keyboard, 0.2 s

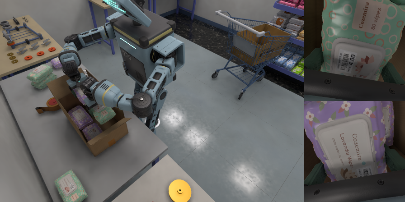R -467 849 884, 5 100 5, -75 7 -66, 97. L -322 850 725, 5 100 5, -75 7 -66, 94. Base. Camera 1098, -1 73 68, 100 1 0

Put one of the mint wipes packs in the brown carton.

R> d8 f44 w6 x4 L> d7 f45 w8 x4
